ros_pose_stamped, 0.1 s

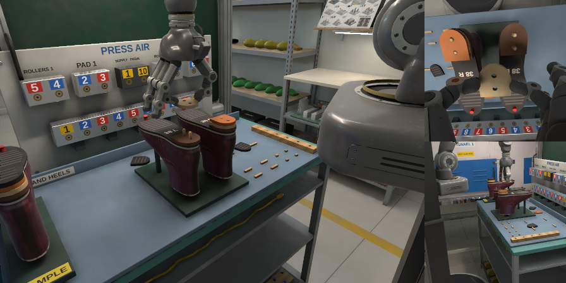R 515 -7 276, 1 0 -100, 45 89 0, 47, tips 0 -37 160, 30 97 176, 0 34 162, -30 96 175. Base. Camera 108 547 479, 47 -78 -42, -86 -51 -2
pose: {position: {x: 0.5153, y: -0.0072, z: 0.2764}, orientation: {x: 0.231, y: 0.973, z: -0.001, w: 0.003}}
gripper: {position: 0.0470}
thumb: {thumb_x: 0.0000, thumb_y: -0.0367, thumb_z: 0.1602}
index: {index_x: 0.0303, index_y: 0.0967, index_z: 0.1756}
middle: {middle_x: 0.0000, middle_y: 0.0336, middle_z: 0.1616}
ring: {ring_x: -0.0303, ring_y: 0.0964, ring_z: 0.1753}
base: {forward: 0.0000, left: 0.0000, turn_left: 0.000}

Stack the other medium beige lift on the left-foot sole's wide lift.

pose: {position: {x: 0.4887, y: 0.0334, z: 0.2693}, orientation: {x: 0.219, y: 0.976, z: 0.001, w: 0.000}}
gripper: {position: 0.0322}
thumb: {thumb_x: 0.0000, thumb_y: -0.0178, thumb_z: 0.1520}
index: {index_x: 0.0303, index_y: 0.0953, index_z: 0.1762}
middle: {middle_x: 0.0000, middle_y: 0.0046, middle_z: 0.1476}
ring: {ring_x: -0.0303, ring_y: 0.0957, ring_z: 0.1758}
